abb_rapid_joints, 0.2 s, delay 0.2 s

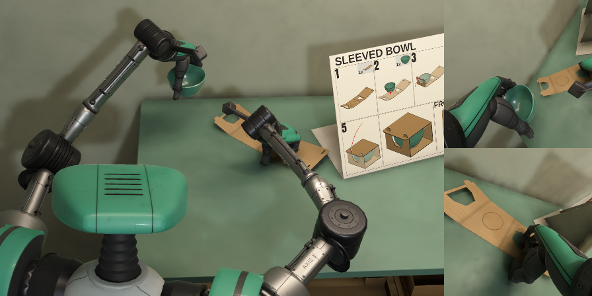R joints 109 33 -84 78 52 -81 72, 729 -174 -5, 1 1 -100, 90 -43 1, 24, tips 16 20 106, 17 74 107, 6 44 75, -10 40 66, -22 39 60. L joints 112 10 -48 60 47 -90 25, 734 53 189, 6 -2 -100, -98 19 -6, 92, tips 15 9 124, 21 -99 125, 4 -97 125, -12 -92 121, -28 -93 108. Torso joints 83. Base. Camera -504 -328 1176, 71 17 -68, 24 -97 1
T_ROB_R: MoveAbsJ [109.0,32.8,-84.2,77.8,52.2,-80.9,72.1], vmax, fine, tool0;
T_ROB_R: g_MoveTo 23.8;
T_ROB_R: Set_thumb [16.3,20.2,105.7];
T_ROB_R: Set_index [16.6,74.2,106.6];
T_ROB_R: Set_middle [6.3,43.7,74.6];
T_ROB_R: Set_ring [-9.8,39.7,66.2];
T_ROB_R: Set_little [-21.6,38.9,59.9];
T_ROB_L: MoveAbsJ [111.6,10.5,-47.9,60.2,46.7,-89.7,25.0], vmax, fine, tool0;
T_ROB_L: g_MoveTo 91.5;
T_ROB_L: Set_thumb [15.2,8.6,124.1];
T_ROB_L: Set_index [21.2,-99.2,124.8];
T_ROB_L: Set_middle [3.9,-96.7,125.4];
T_ROB_L: Set_ring [-12.5,-91.8,121.5];
T_ROB_L: Set_little [-28.0,-93.2,107.8];
Set_torso [83.1];
Set_base [0.0,0.0,0.0];

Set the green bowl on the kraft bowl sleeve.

T_ROB_R: MoveAbsJ [108.6,32.7,-84.5,77.5,52.2,-80.6,72.0], vmax, fine, tool0;
T_ROB_R: g_MoveTo 6.2;
T_ROB_R: Set_thumb [17.1,32.6,106.7];
T_ROB_R: Set_index [17.4,63.6,107.8];
T_ROB_R: Set_middle [6.3,43.8,74.7];
T_ROB_R: Set_little [-21.3,38.4,59.5];
T_ROB_L: MoveAbsJ [111.9,10.2,-48.0,59.4,46.7,-89.5,24.8], vmax, fine, tool0;
T_ROB_L: g_MoveTo 76.0;
T_ROB_L: Set_thumb [15.7,-4.9,127.2];
T_ROB_L: Set_index [20.5,-87.9,126.8];
T_ROB_L: Set_middle [4.0,-92.9,125.4];
T_ROB_L: Set_ring [-12.5,-91.6,121.5];
T_ROB_L: Set_little [-28.0,-93.2,107.9];
Set_torso [82.3];
Set_base [0.1,0.1,0.0];
